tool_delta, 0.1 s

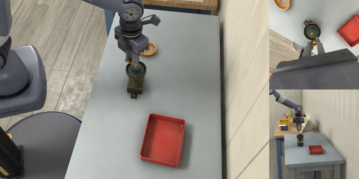R -15 726 647, 0 100 1, 69 0 -72, 21. Camera 904, -1 81 58, 100 1 0

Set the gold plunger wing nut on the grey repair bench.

R457506509500500500480
